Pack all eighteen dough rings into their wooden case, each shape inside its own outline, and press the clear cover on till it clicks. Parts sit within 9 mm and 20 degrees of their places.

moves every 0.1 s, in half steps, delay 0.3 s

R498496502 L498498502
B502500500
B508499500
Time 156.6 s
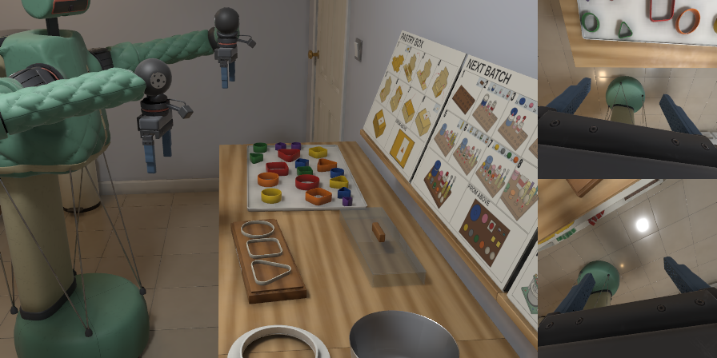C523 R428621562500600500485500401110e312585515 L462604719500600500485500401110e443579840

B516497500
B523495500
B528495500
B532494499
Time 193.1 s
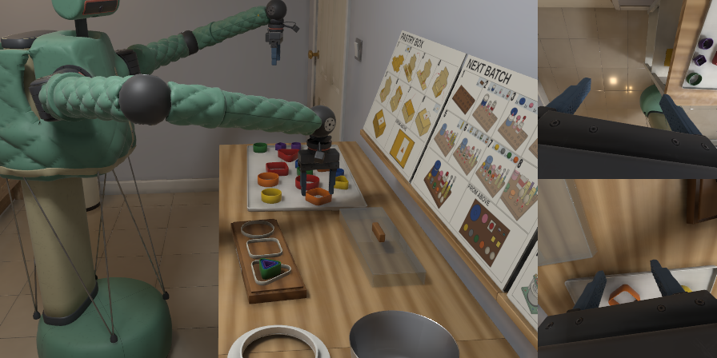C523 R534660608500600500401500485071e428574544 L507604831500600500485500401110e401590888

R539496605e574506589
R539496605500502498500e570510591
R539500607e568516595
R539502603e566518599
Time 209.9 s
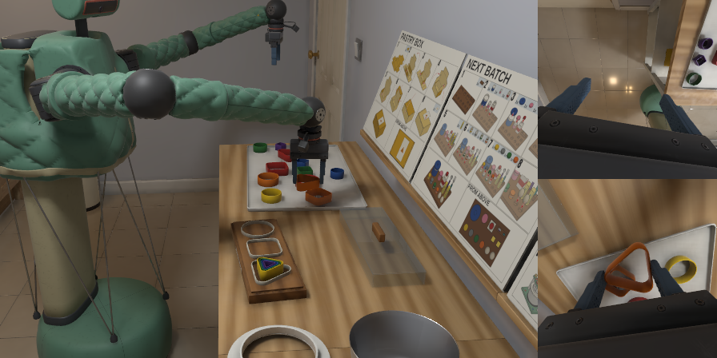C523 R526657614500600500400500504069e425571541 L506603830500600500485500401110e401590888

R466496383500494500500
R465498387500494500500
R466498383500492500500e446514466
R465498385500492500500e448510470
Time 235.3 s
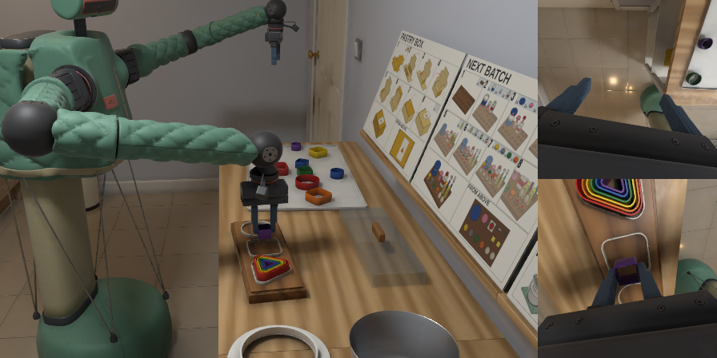C523 R493661543500600500401500483033e373581511 L506603830500600500485500401110e401589888

R498506500500502500500
R498514500
R498524500
R498528500
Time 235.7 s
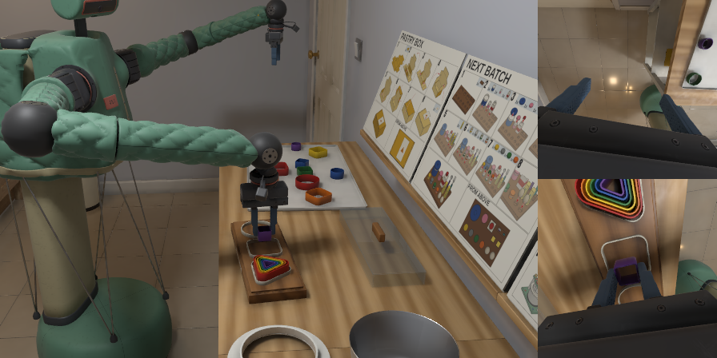C523 R493661543500600499401500483033e373581511 L507603830500600500485500401110e401589888

R498526500
R498520500
R498512500
R498506500500500498510
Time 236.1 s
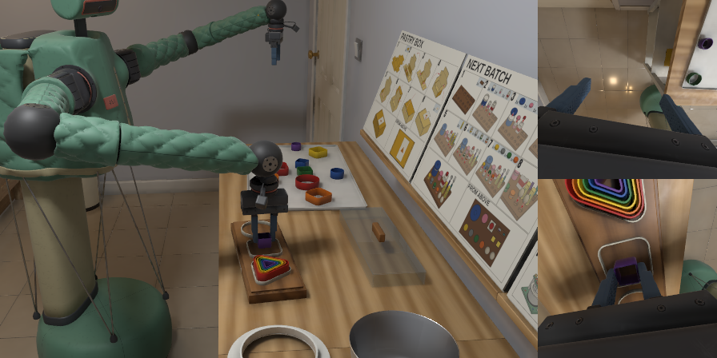C523 R493667543499600499401499484033e374583511 L507603830500600500485500401110e401589888

R498500500500500498508
hold
hold
R498494498
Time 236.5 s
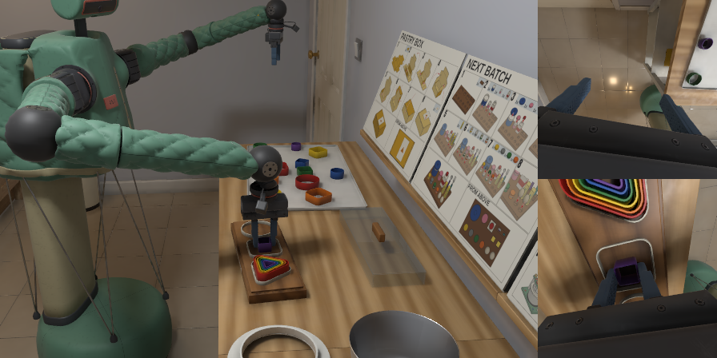C523 R494669543500600499401500484033e374584511 L507603830500600500485500401110e401589888

R498476500
R500458506
R507454541500504500500e531478512
R515462579500510500513
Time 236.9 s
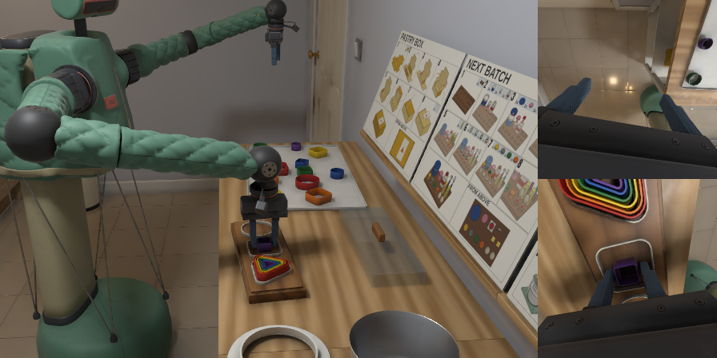C523 R493667543500600499401500484041e374584511 L507603830500600500485500401110e401589888

R521474604500512500500
R523486612500512500500
R521496612502512500500e576486531
R521496614502512500500e580482535
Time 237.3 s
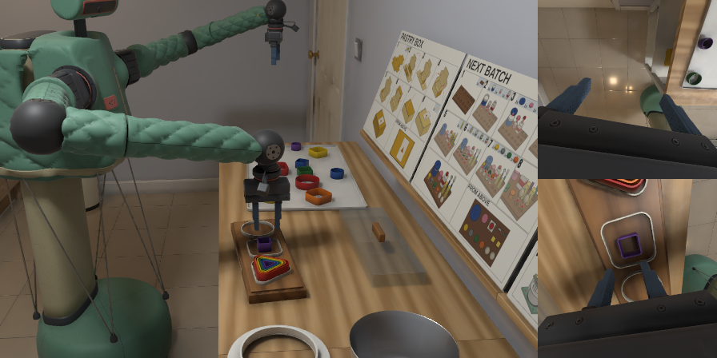C523 R497660557500600499401500489054e380580514 L506603830500600500485500401110e402590888

R521496610500512500500e582484539
R521498612500512500500e585490544
R521498610502512500500e585490548
R521496612502512500500e583486550
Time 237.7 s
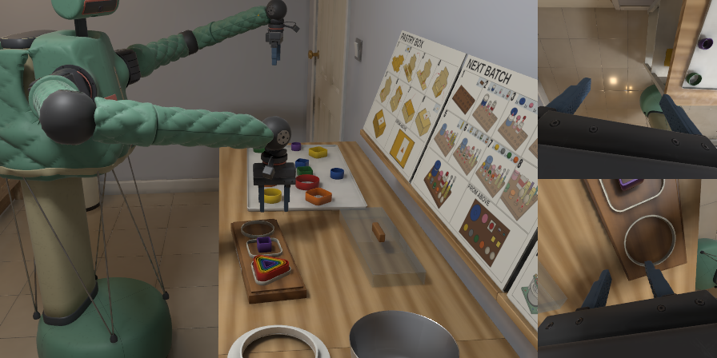C523 R501660578500600500400500497054e390577518 L507603830500600500485500401110e401589888

R521498610500512498500e583488554
R521498612500514498500
R521498610500514500500
R521498608502512500500e582494566
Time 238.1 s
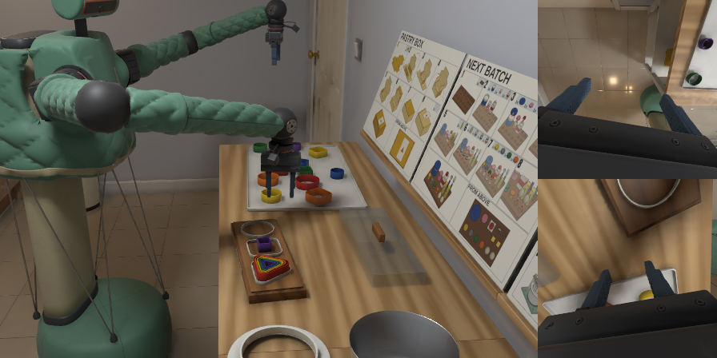C523 R506659601499600500400499506054e405574527 L507604831500600500485500401110e401590888

R523498610502512500500
R523496610500512498500
R521496614500512498500
R521496610502512500500e575502579
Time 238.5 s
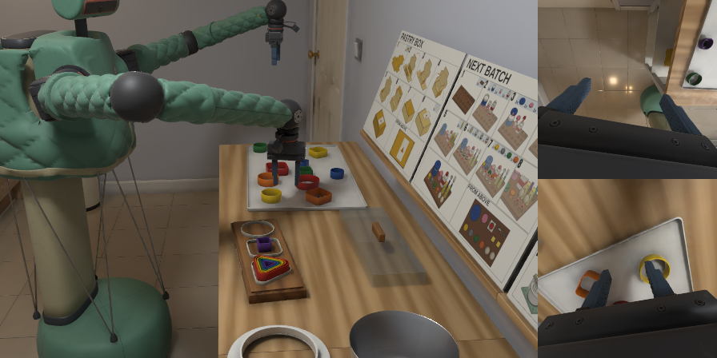C523 R512660628499600500401499517054e425571542 L507604831500600500485500401110e401590888

R521498612502512500500e575502585
R521498610500512498500e572500591
R521498612500512498500e570504595
R521496612500512500500e566506597
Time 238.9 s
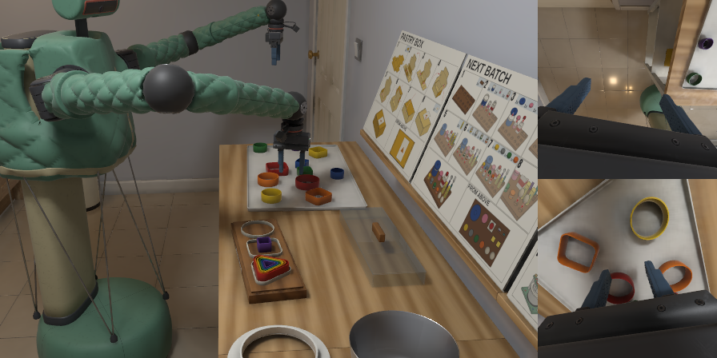C523 R517659651499600500403499526054e439570557 L507603831500600500485500401110e401589888

R521498610502512500500e562510596
R523498612502512498500
R523498612500514498500
R521502608500514500500
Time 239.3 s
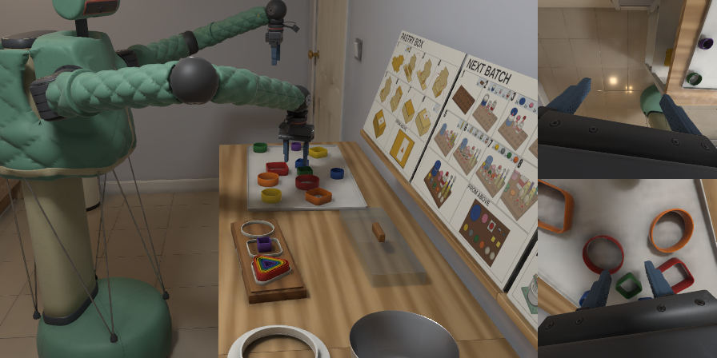C523 R521660675499600500406499534054e451569575 L507604831500600500485500401110e401589888

R519516607500512500500
R518530595500510498500e541530601
R512538563
R504538528502504498500
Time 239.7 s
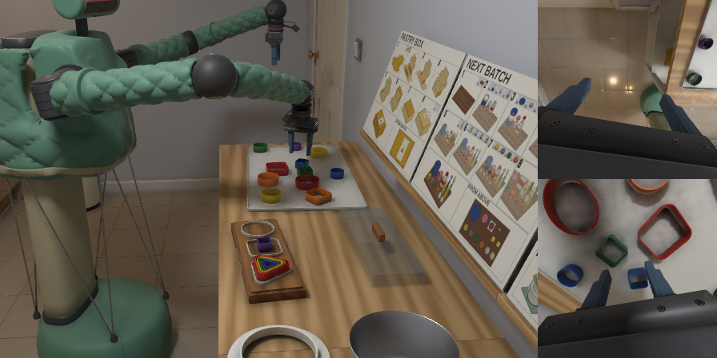C523 R526661698499600499410499543054e461571595 L507604831500600500485500401110e401589888

R500526504
hold
hold
hold
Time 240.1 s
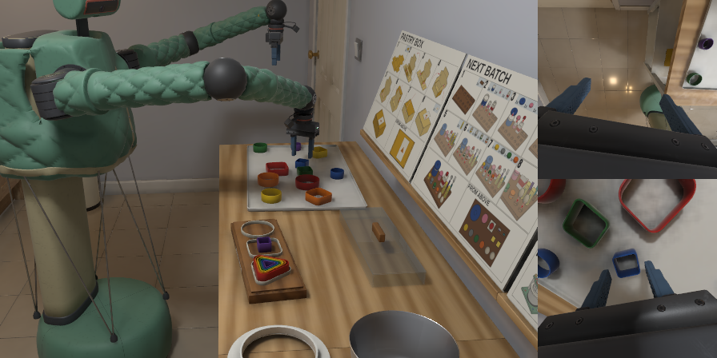C523 R528669707500600500411500546054e465576603 L507604830500600500485500401110e402589888

R496504498500498500500
R496514496500496500500
R498522496
R498522498
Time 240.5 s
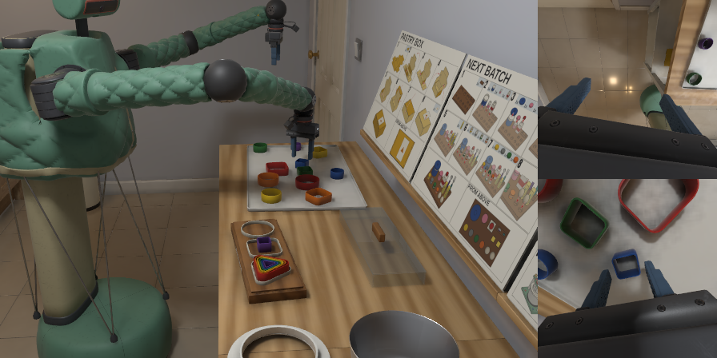C523 R528670707500600500411500545054e465576603 L506603831500600500485500401110e401589888

R498516498
R498508498
hold
hold
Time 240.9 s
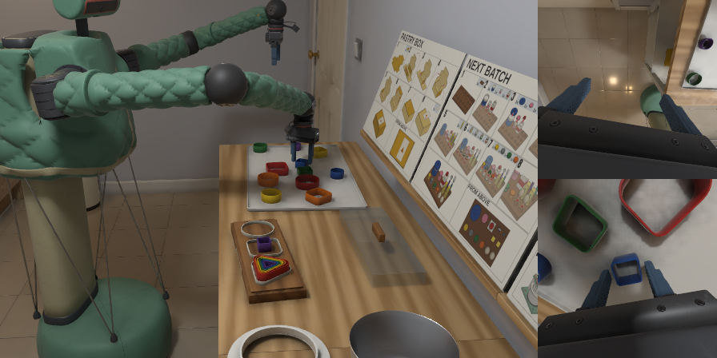C523 R528674707500600500410500544054e465579603 L507604830500600500485500401110e402589888

R496496500500500500478
hold
hold
hold
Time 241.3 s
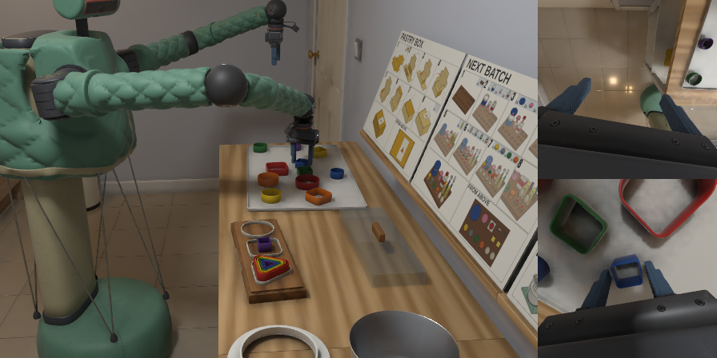C523 R528675707500600500410500544054e465579603 L506603831500600500485500401110e402589888

R498492498
R498476498
R498454496
R493428480500498500500
R489416455500496500500e484462469
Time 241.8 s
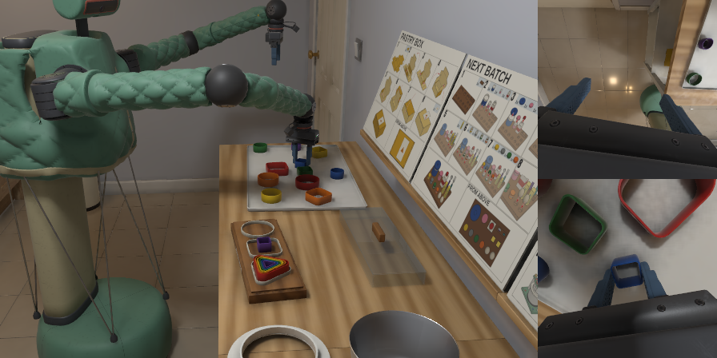C523 R528675707500600500410500544041e465579603 L507604831500600500485500401110e402589888

R483430425500492500500e474464444
R477456400500488500500
R473482388500488502500
R475492386500488502500
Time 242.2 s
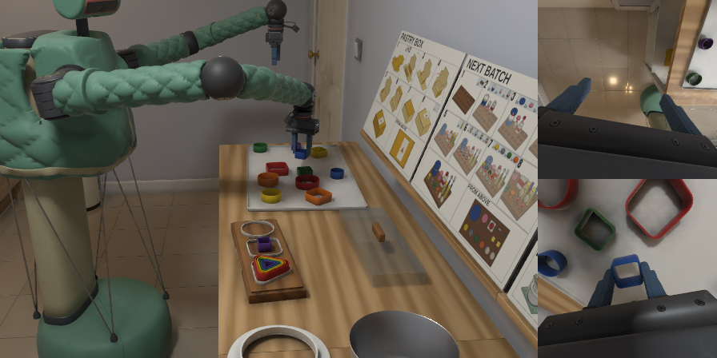C523 R527662703500600500410500543041e462572598 L507604831500600500485500401110e402589888

R476496384500488500500
R473496388500488500500e457502425
R471496386498488500500
R473496386498488500500
